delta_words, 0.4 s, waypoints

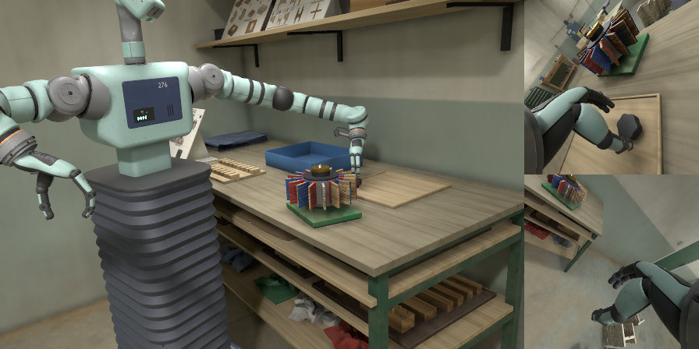R -350 218 651, 0 100 0, 100 0 3, 52, tips 13 7 105, 17 72 105, 4 72 105. L 301 400 1399, 0 100 0, 19 0 98, 60, tips 12 -3 104, 18 -75 105, 3 -75 105. Base. Camera 1286, -2 27 96, 100 8 0

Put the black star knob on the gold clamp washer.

R right 0 open 1t500500500i500500500 L down 34 away 1 tipaway 0 close 1t500500500i500500500m500500500 B500500500
